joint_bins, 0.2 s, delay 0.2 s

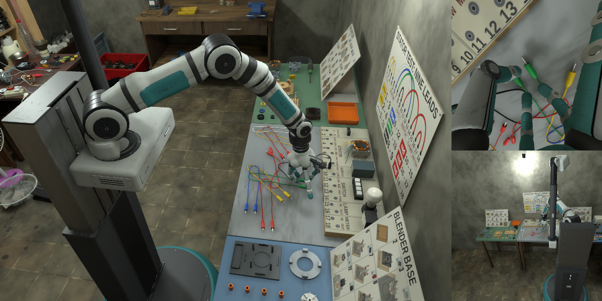R joints -28 66 79 -8 28 -142, 623 283 53, 13 -1 -99, -99 5 -13, 36, tips 0 -26 147, 113 -37 129, 15 21 147, -15 21 147, -112 -36 130. Torso joints 840. Base. Camera 571 -670 1017, -19 73 -66, 98 19 -7

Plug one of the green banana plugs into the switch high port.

128 134 125 127 126 129 59 128 128 128 128 128 128 128 128 128 128 128 128 128 128 128 128 128 128 128
